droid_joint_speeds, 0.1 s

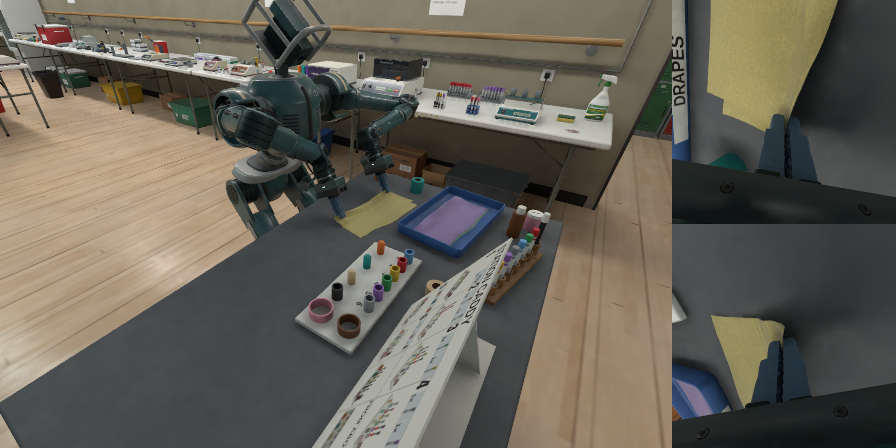R joints 103 24 -124 133 -130 72 29, 378 -84 758, 49 1 -87, -87 -1 -49, 2. L joints 78 53 -100 139 40 -82 1, 382 168 758, 50 0 -87, -87 1 -50, 3. Torso joints 256. Base. Camera 995 -794 1333, -56 62 -55, 74 67 1

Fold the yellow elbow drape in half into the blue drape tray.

[-0.02, -0.01, 0.00, 0.06, -0.04, 0.05, 0.07, 0.98, -0.04, 0.01, -0.03, 0.07, -0.07, -0.04, 0.06, 0.96, 0.000, 0.000, 0.000, 0.00]
